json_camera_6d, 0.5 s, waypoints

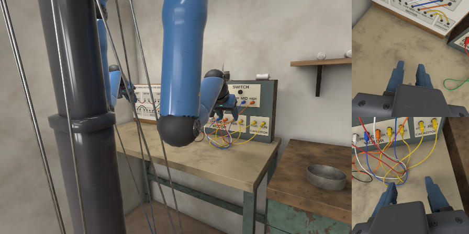R 231 -3 854, 41 59 70, 82 8 -56, 57. L -260 -103 1175, 25 58 77, 94 3 -33, 27. Base. Camera 373, -5 -98 -22
{"right": {"position": [0.231, -0.003, 0.854], "rotation": [0.387, -0.806, 0.448, 0.824, 0.084, -0.561], "gripper": 0.057}, "left": {"position": [-0.260, -0.103, 1.175], "rotation": [0.215, -0.814, 0.540, 0.943, 0.031, -0.330], "gripper": 0.027}, "base": [0.000, 0.000, 0.000]}

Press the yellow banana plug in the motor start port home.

{"done": true}
